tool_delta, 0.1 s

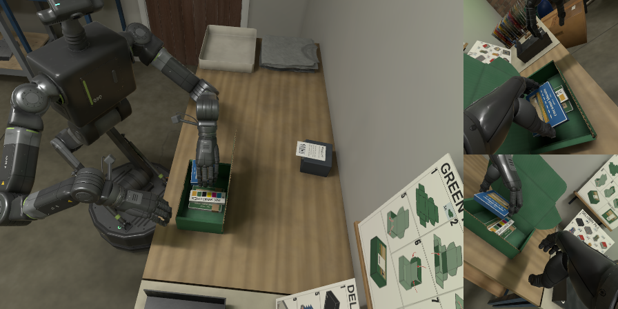R -198 854 441, 17 98 0, 98 -17 -1, 63, tips 15 8 124, 21 85 126, 4 85 125, -13 86 122, -27 88 109. L -63 892 628, 0 100 1, 0 -1 100, 93, tips 14 7 124, 22 -101 125, 4 -101 125, -12 -101 122, -27 -96 106. Base. Camera 1822, 3 78 62, 100 -4 0

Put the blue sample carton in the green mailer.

R500500500500500500501t500500500i500500500m500500500r500500500l500499500 L489458503501500511485t500455500i500524503m500516499r500508501l500500500 B500500500
